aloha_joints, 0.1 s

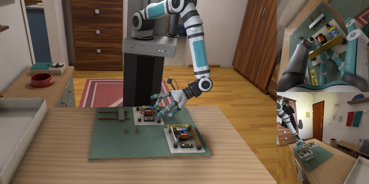R joints -43 59 94 -54 71 -21, 532 179 48, 25 -81 -53, -11 53 -84, 23, tips 0 -20 146, 89 -29 145, 11 16 146, -11 17 146, -97 -31 142. Torso joints 700. Base. Camera 1459 221 618, -88 -14 -46, -18 98 4
[-0.746, 1.037, 1.638, -0.940, 1.236, -0.375, 0.15, 0.000, -0.020, 0.146, 0.089, -0.029, 0.145, 0.011, 0.016, 0.146, -0.011, 0.017, 0.146, -0.097, -0.031, 0.142, 0.700, 0.000, 0.000, 0.000]

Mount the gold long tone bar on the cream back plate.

[-0.748, 1.037, 1.644, -0.937, 1.233, -0.375, 0.05, 0.000, -0.011, 0.142, 0.089, -0.029, 0.145, 0.012, 0.007, 0.143, -0.010, 0.008, 0.142, -0.100, -0.032, 0.140, 0.700, 0.000, 0.000, 0.000]
